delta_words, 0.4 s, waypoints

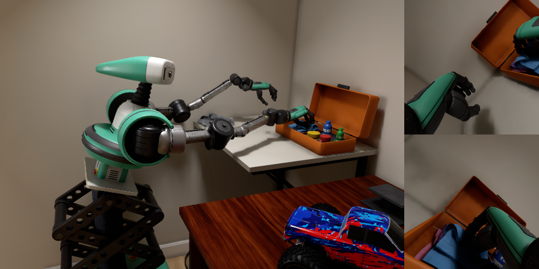R 508 432 1548, 73 64 25, 59 -77 25, 4, tips 12 33 124, 21 51 126, 4 52 126, -13 50 122, -28 51 110. L 361 373 1745, 50 85 18, -86 51 -2, 30, tips 15 -24 124, 21 -69 125, 4 -70 125, -13 -69 122, -27 -72 109. Base. Camera 498, 0 31 95, 100 -1 0

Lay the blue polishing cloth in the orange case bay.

R up 10 ccw 1 open 23t503494500i500518499m500515499r500518500l500519500 L right 0 close 1t500500500i500500500m500500500r500499500l500500500 B500500500
